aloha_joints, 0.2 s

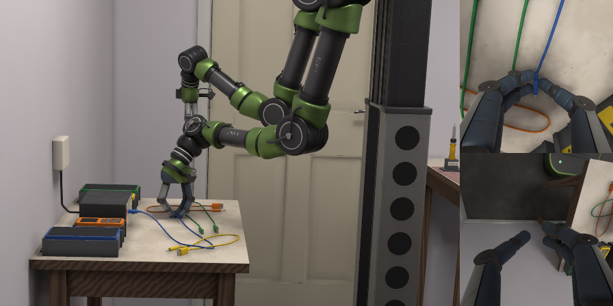R joints 29 9 113 -23 -101 -138, 444 -450 1011, -3 17 -98, -17 97 17, 16, tips 0 -17 146, 12 16 147, -12 16 146. L joints -42 9 81 -40 -80 -103, 469 -36 836, 1 1 -100, 85 52 1, 5, tips 0 11 144, 12 -11 146, -12 -11 146. Torso joints 717. Base. Camera 393 1881 1347, -4 -98 -17, -100 3 3
[-0.736, 0.159, 1.419, -0.691, -1.393, -1.798, 0.04, 0.000, 0.011, 0.144, 0.012, -0.011, 0.146, -0.012, -0.011, 0.146, 0.507, 0.158, 1.975, -0.404, -1.762, -2.405, 0.13, 0.000, -0.017, 0.146, 0.012, 0.016, 0.147, -0.012, 0.016, 0.146, 0.717, 0.000, 0.000, 0.000]

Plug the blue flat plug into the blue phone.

[-0.736, 0.156, 1.453, -0.689, -1.417, -1.817, 0.01, 0.000, 0.010, 0.143, 0.012, -0.009, 0.146, -0.012, -0.010, 0.145, 0.507, 0.157, 1.977, -0.403, -1.762, -2.406, 0.13, 0.000, -0.018, 0.146, 0.012, 0.016, 0.146, -0.012, 0.016, 0.146, 0.717, 0.000, 0.000, 0.000]
